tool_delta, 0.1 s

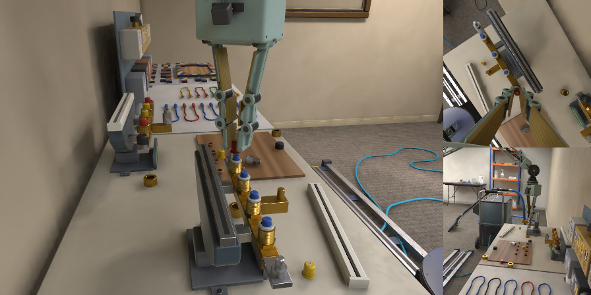R 29 201 528, 0 100 0, -86 0 51, 15. Base. Camera 379, 0 39 92, 100 -1 0

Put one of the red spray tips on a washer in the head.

R499500503500500500497 B500500500
